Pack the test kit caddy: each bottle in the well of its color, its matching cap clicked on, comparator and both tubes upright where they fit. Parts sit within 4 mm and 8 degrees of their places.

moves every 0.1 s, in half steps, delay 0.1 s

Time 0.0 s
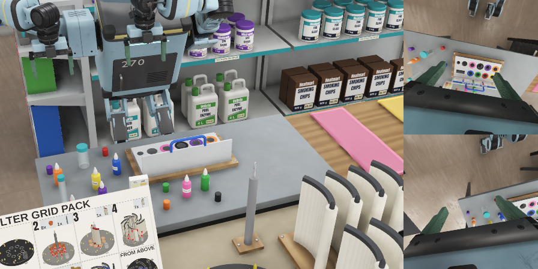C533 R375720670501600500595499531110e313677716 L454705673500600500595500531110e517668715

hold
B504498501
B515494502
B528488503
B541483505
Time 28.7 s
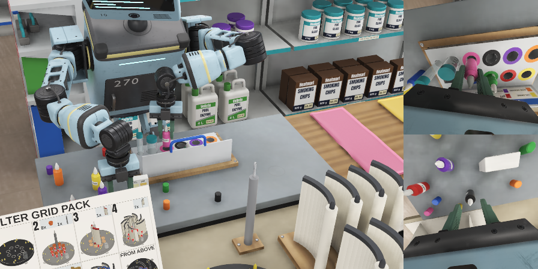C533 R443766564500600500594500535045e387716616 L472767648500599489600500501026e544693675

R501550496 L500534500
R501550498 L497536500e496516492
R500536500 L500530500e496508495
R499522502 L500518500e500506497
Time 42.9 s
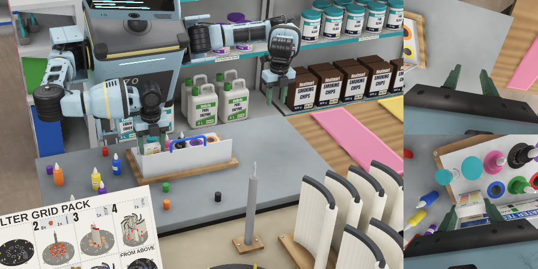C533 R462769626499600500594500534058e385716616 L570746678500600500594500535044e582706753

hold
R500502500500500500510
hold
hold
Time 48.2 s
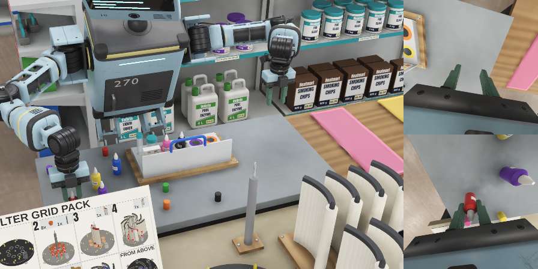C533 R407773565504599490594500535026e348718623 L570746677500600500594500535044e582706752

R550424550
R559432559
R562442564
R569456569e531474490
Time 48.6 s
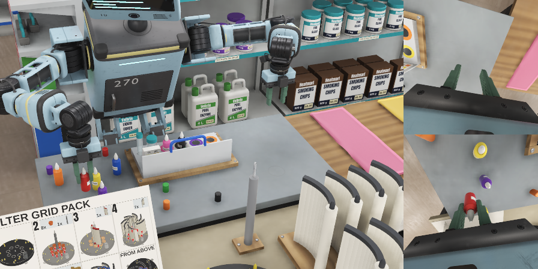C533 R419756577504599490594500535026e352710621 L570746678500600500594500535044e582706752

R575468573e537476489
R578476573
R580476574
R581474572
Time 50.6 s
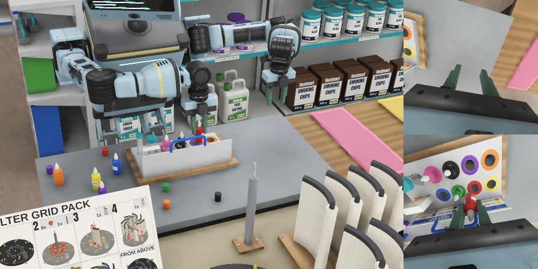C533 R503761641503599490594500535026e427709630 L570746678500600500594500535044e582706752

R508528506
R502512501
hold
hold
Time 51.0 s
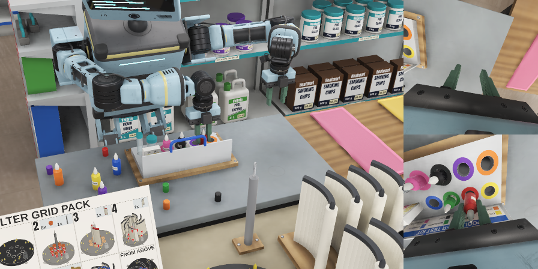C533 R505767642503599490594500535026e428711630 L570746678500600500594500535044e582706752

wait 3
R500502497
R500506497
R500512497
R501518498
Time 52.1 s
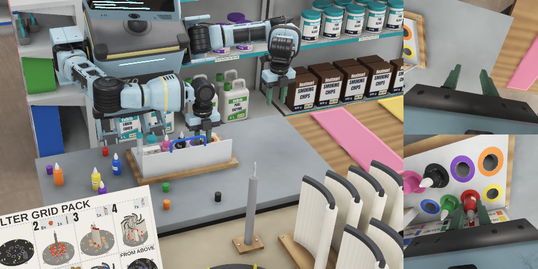C533 R505775641503599490594500535026e428715630 L570746678500600500594500535044e582706752

R502516501
hold
R500502500500500500511
hold
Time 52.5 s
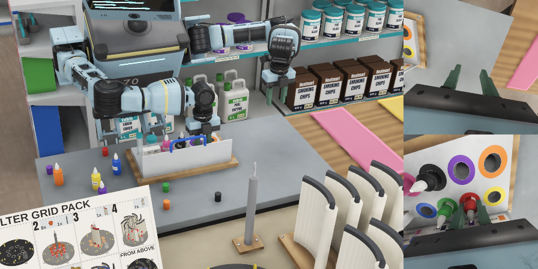C533 R505777641503599490594500535026e428716630 L570746678500600500594500535044e582706752

hold
hold
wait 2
R500488500
R497472500
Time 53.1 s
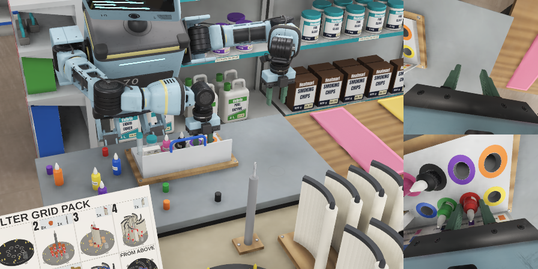C533 R505777641503599490594500535037e428716630 L570746678500600500594500535044e582706752

R493446503
R482426504503500500500
R457430509504500501500
R429448513506500502500
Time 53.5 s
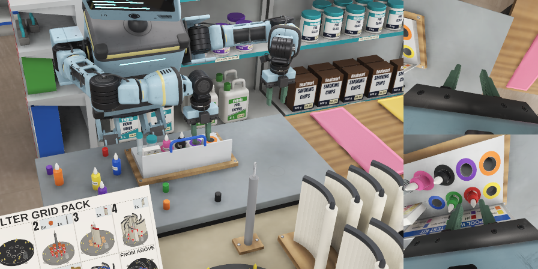C533 R501763642503600492594500535037e424709628 L570746678500600500594500535044e582706752

R408466518509500504500
R397480520511500505500
R393486519511500505500
R390488517511500505500
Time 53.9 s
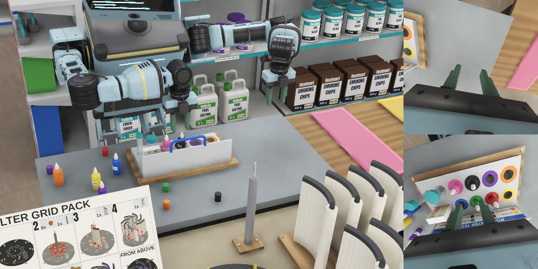C533 R480757647501600499594499535037e407707620 L570746678500600500594500535044e582706752

R390488513511500505500e409498477
R390490510511500505500e407498483
R392502507511500505500e402508486
R396520502511500505500
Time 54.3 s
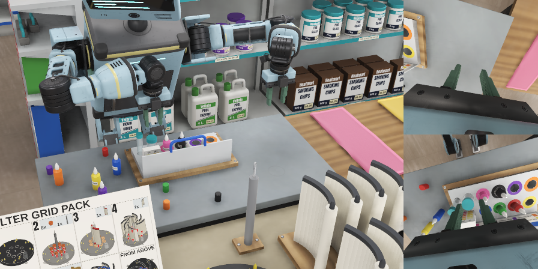C533 R459755649499600505594499535037e392707617 L570746678500600500594500535044e582706753

R399536497511500505500
R403550495511500505500
R406556494508500506500
R407558493508500506500e402532521
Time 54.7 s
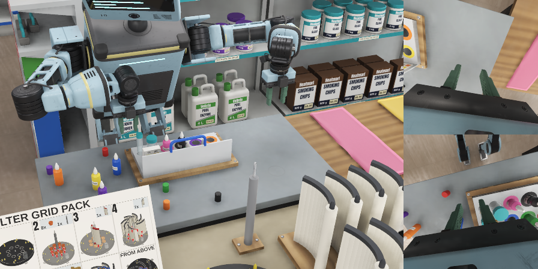C533 R437763649496599513594499535037e370714617 L570746678500600500594500535044e582706753

R413556492509500504500e401526528
R425550491508500503500
R450536494505500503500
R475522497
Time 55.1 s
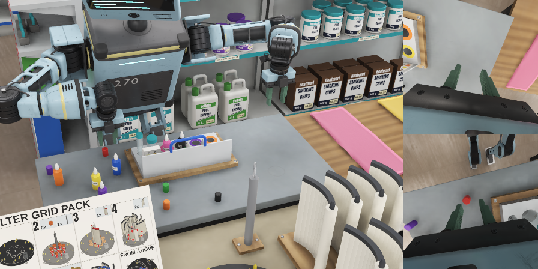C533 R419775648493598519594500535037e347721623 L570746678500600500594500535044e582706753

R491508499
hold
hold
hold
hold
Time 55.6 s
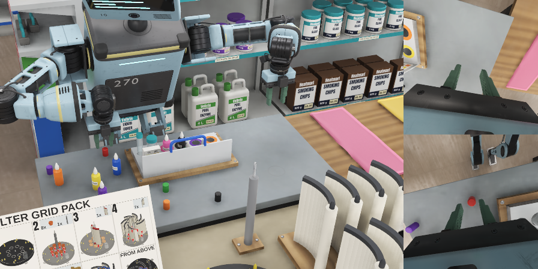C533 R418776647493598519594500535037e346722624 L570746678500600500594500535044e582706753

R502508501
R502520504
R501532506
R499540504500500500494
R499534502
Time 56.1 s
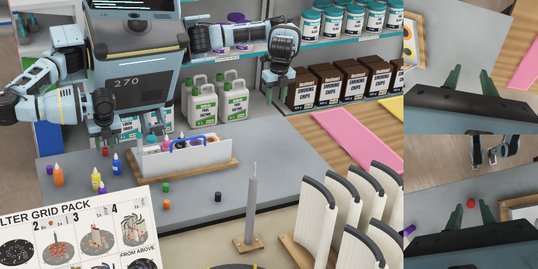C533 R418781648492598519594500535037e346725624 L570746678500600500594500535044e582706753

R500522500
R500510500500500500494
hold
hold
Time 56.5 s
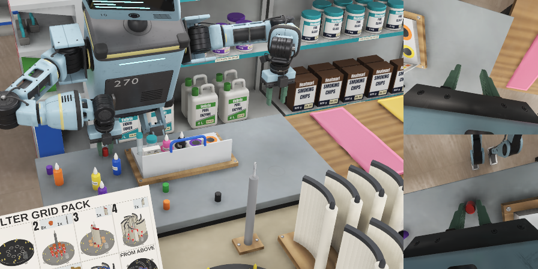C533 R418786648492598520594500535025e346727625 L570746678500600500594500535044e582706753

R500500500500500500494
hold
R500500500500500500494
hold
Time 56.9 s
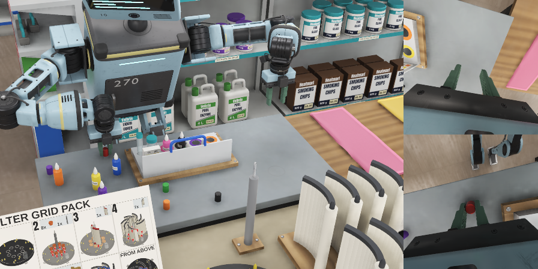C533 R418786648492598520594500535020e346727625 L570746678500600500594500535044e582706753

hold
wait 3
R500490500
R503478500
R513460502
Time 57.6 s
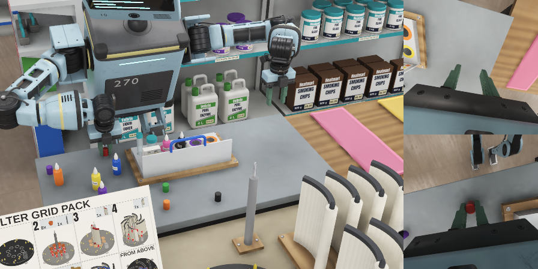C533 R418785648492598520594500535019e346727625 L570746678500600500594500535044e582706753

R528446505500502500500e527470483
R554442507500506500500
R577448509502510501500
R590452508501510498500
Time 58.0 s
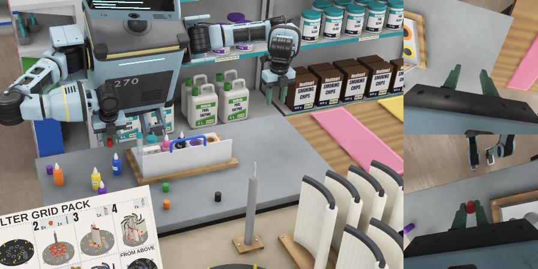C533 R426773649493598520595500532019e358720619 L570746678500600500594500535044e582706752

R593454507501510498500
R593456507500512500500e594472486
R594460506500512500500e593470493
R598470501500510500500
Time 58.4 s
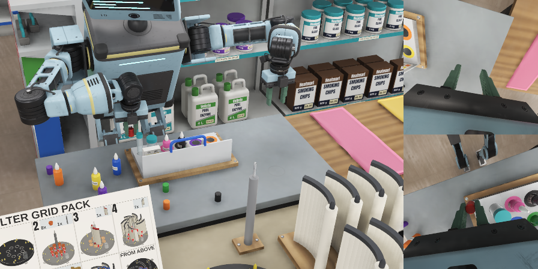C533 R447763651494598521597501524019e379715616 L570746677500600500594500535044e582706752

R600482498501510498500
R602490494500512497500
R603494490498512499500
R603498487498512499500
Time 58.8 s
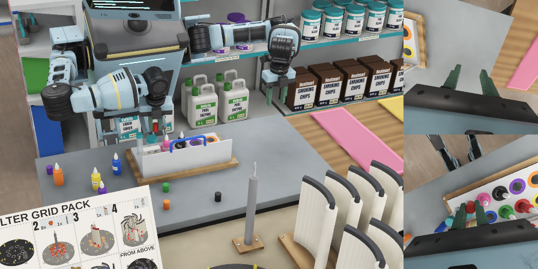C533 R466759650496598521599500517019e394713617 L570746677500600500594500535044e582706752

R602498484500512497500
R602496482500512497500
R599498478500512500500
R591502479500510500500
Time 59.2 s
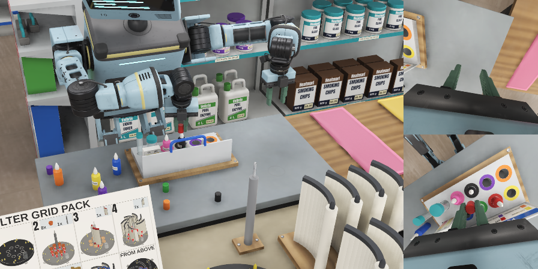C533 R491758646498598521600500507019e418712625 L570746677500600500594500535044e582706752

R577506481498508499500
R546508486498506499500
R520508492
hold
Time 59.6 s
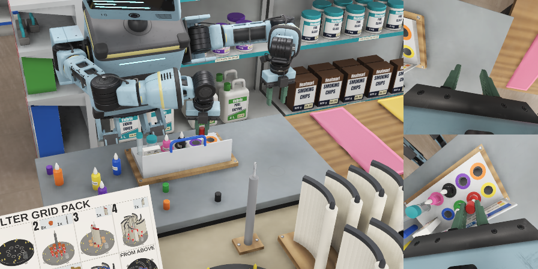C533 R504759643499598521600501501019e428712630 L570746678500600500594500535044e582706753

hold
hold
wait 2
R500504500501500498490
R500508500
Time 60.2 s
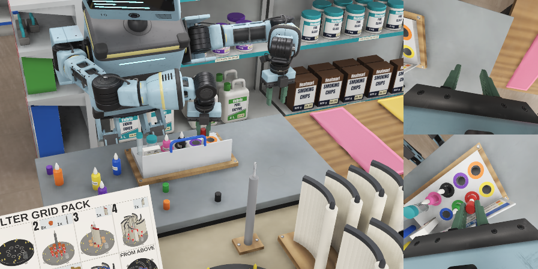C533 R505760642499598521600500501019e428712630 L570746678500600500594500535044e582706753

R500518500500500500500
R500528500
R502532501
R500530500
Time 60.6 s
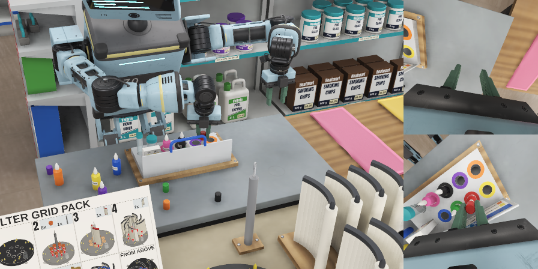C533 R505765642500598521600500501019e428715630 L570746678500600500594500535044e582706753

R500526500
R500522500
R500522500
R500528500
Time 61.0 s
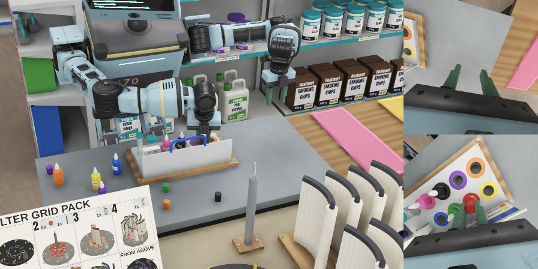C533 R505769642500598521600500501019e428717630 L570746678500600500594500535044e582706753

R500532500
R498536499
R498538499
R498534499
R498522499
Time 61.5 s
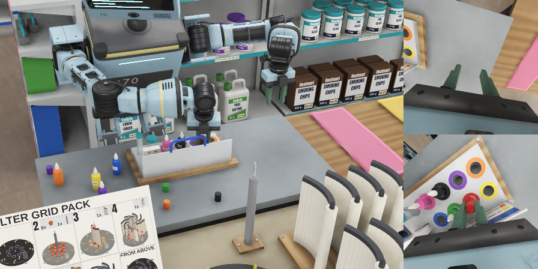C533 R505769642500598521600499501019e428717630 L569746678500600500594500535044e582706753

R498508499499500502504
R500496500
R500486500
R499484502
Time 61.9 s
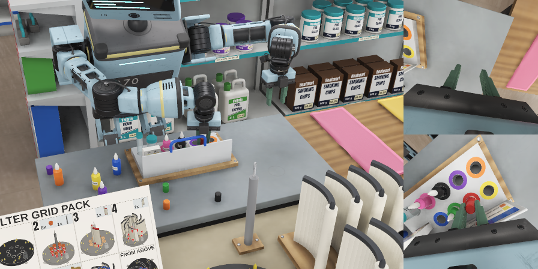C533 R505769642500598521600500501019e428717630 L570746678500600500594500535044e582706753

hold
hold
hold
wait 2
R503508500
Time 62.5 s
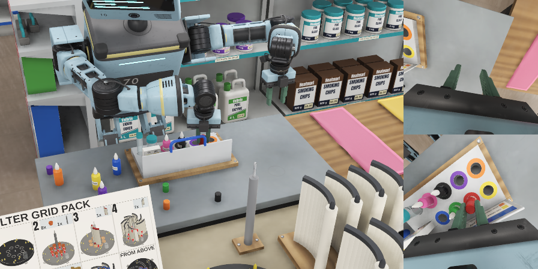C533 R505767642500598521600500501019e428716630 L570746678500600500594500535044e582706753

R503516500500500500512
hold
R500504500
hold
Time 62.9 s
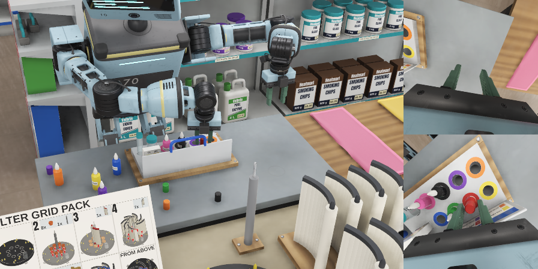C533 R505769642500598521600500501031e428717631 L570746677500600500594500535044e582706753

hold
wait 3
R500500500500500500514
R500490500
R498476499
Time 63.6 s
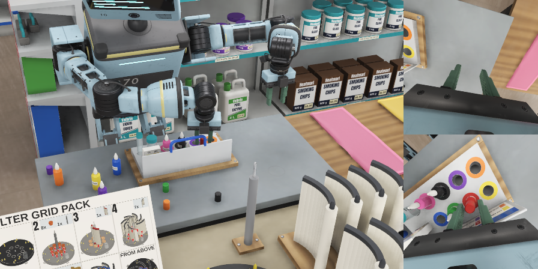C533 R505768642500598521600500501045e428717631 L570746678500600500594500535044e582706753

R490450493
R479428485498498499500
R462424471497494500500e467452481
R446432459497492500500
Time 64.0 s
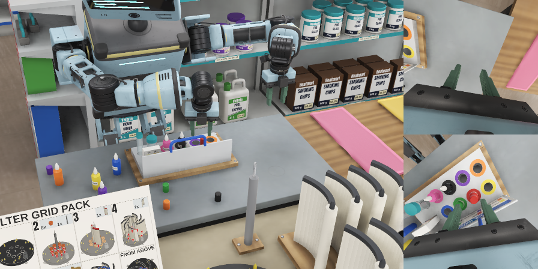C533 R501755639500598520600500503045e424709628 L570746678500600500594500535044e582706752

R434452448496492499500
R427472443493492500500
R421490439494490501500
R418496436494490501500
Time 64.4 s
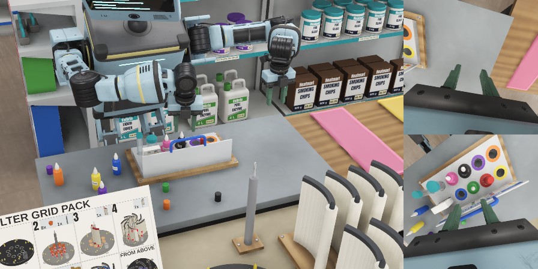C533 R485747627499599516600500510045e410705621 L570746678500600500594500535044e582707752

R418502436493490500500
R418504436493490500500
R419510438496490499500
R419516435494490498500
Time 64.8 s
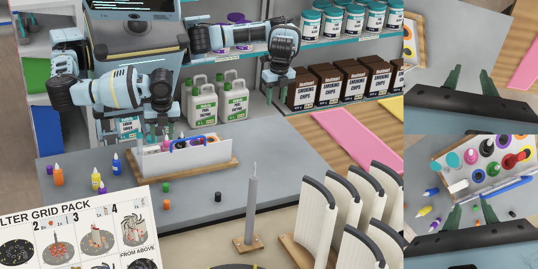C533 R469748615498599511599500517045e397706618 L570746678500600500594500535044e582707752

R421524439494490498500e424508493
R421528439494490501500e428506498
R421530439494490501500
R422530437494490498500
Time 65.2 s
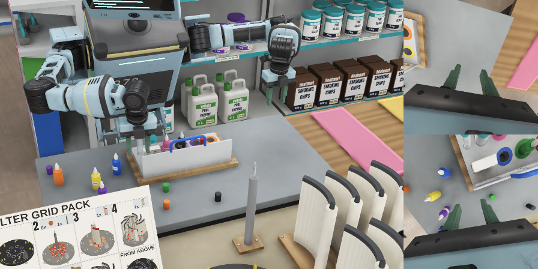C533 R449754600498600506597500525045e376709616 L570746678500600500594500535044e582706753

R423530440494490498500
R424528441494490498500
R427530443494490498500
R436528449496492499500
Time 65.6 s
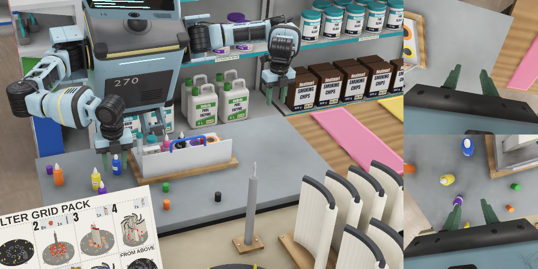C533 R432761587500600502595500533045e363713618 L570746678500600500594500535044e582706753

R457520467496496499500
R480514483497498500500
R492508494
hold
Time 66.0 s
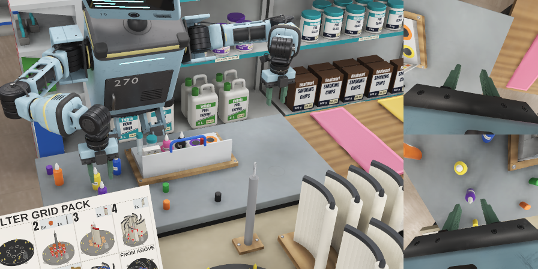C533 R426764582500600500594500535045e359714619 L570746678500600500594500535044e582706753

hold
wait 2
R502506501
R500516500
R499530502
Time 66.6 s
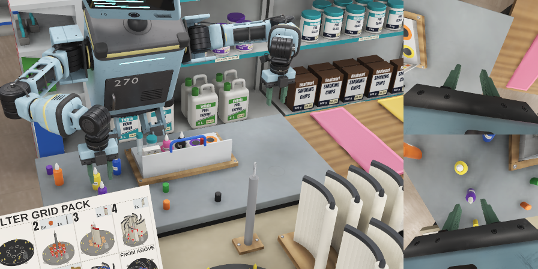C533 R426765582500600500594500535045e359715619 L570746678500600500594500535044e582706753

R500542500
R500550500
R500550500500500500494
R500536500
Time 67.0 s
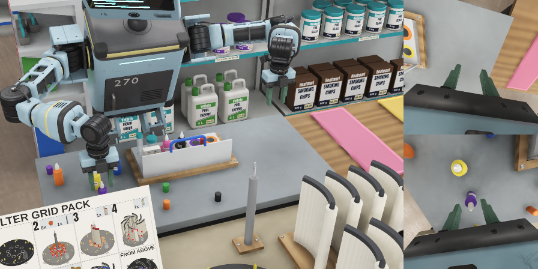C533 R426774582500600500594500535045e358719619 L570746678500600500594500535044e582706753

R500518500
R500508500500500500494
hold
hold
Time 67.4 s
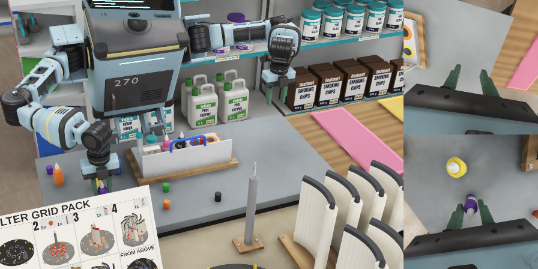C533 R426778582500600500594500535033e358721619 L570746678500600500594500535044e582706753

R500498500500500500494
hold
R500500500498500499494
hold
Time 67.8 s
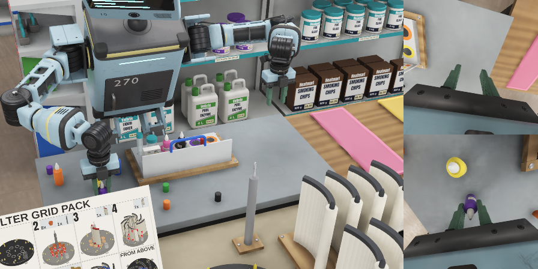C533 R426778582500600500594500535027e358721619 L570746678500600500594500535044e582706753

R500500500500500500494
hold
hold
R500490500
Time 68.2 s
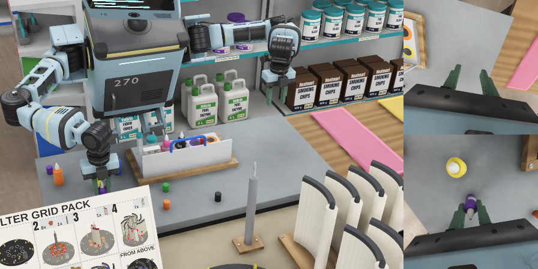C533 R426778582500600500594500535026e358721619 L570746678500600500594500535044e582706753

R502478501
R507456510
R519438521e508466496
R538432539
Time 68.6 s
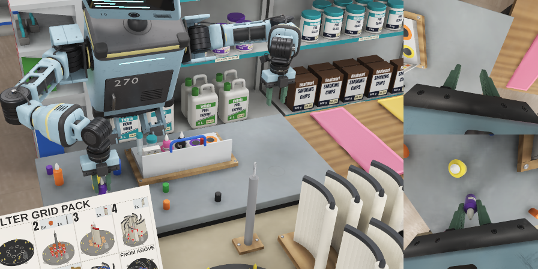C533 R427771584500600500594500535026e359716619 L570746677500600500594500535044e582706753

R552436554
R559438562
R561440566
R563444567
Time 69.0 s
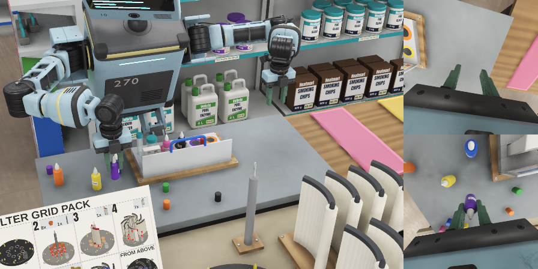C533 R439757595500600500594500535026e366710617 L570746678500600500594500535044e582706753

R564448568
R568464570
R570482574
R573494577e568484502
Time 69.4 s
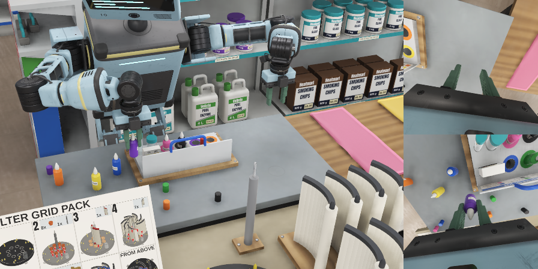C533 R453748610500600500594500535026e379706616 L570746678500600500594500535044e582706752

R573500577
R575504578
R575510578
R573512577
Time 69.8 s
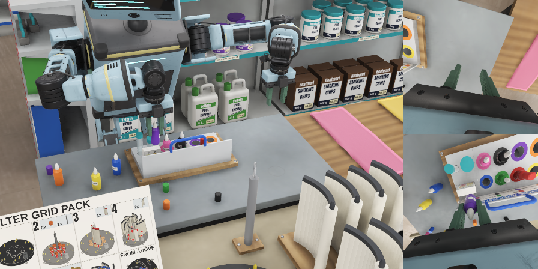C533 R468748625500600500594500535026e392704617 L570746678500600500594500535044e582706752

R575512578
R575512578
R573516577
R566528569
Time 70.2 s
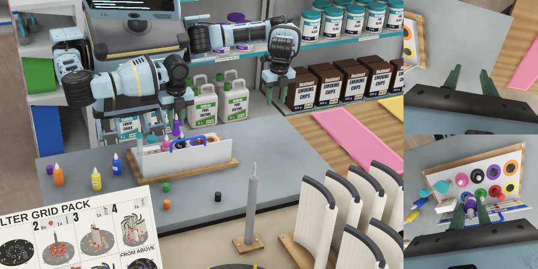C533 R484750642500600500594500535026e410704622 L570746678500600500594500535044e582706752

R557542561
R544558546
R530568531500500500506
R517552517
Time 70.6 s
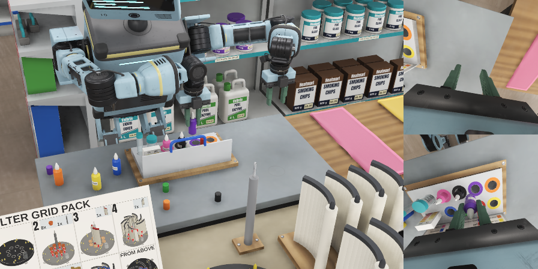C533 R497760655500600500594500535026e425708628 L570746678500600500594500535044e582706752

R507528507
hold
hold
hold
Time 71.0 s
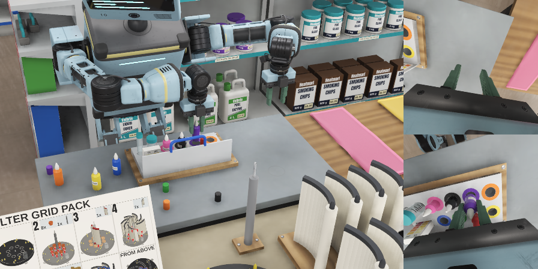C533 R499767658500600500594500535026e427712630 L570746678500600500594500535044e582706752

R500500500
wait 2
R500502500
R502506501
R502516501
R502524501
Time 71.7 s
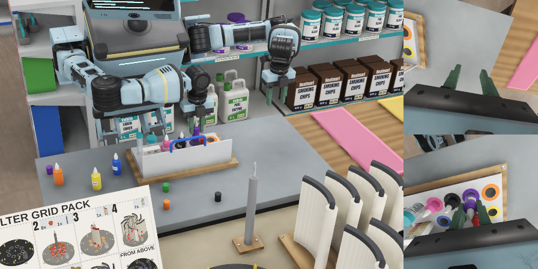C533 R499769658500600500594500535026e427713630 L570746678500600500594500535044e582706753

R501532498
R501536498
R500530500
R500518500
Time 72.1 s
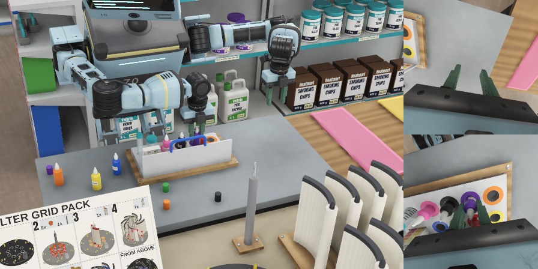C533 R499775658499600500594501535026e428716630 L570746678500600500594500535044e582706753

R500510500
R500504500500500500511
hold
hold
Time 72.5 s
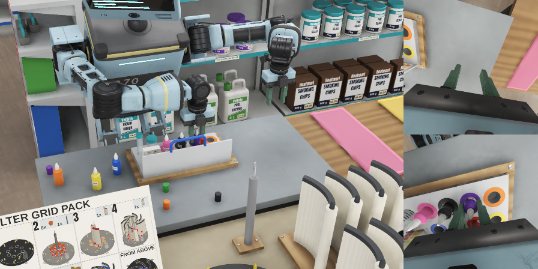C533 R499777658500600500594500535037e428718630 L570746678500600500594500535044e582706753

hold
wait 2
R500488500500500500508
R498474499
R495446497
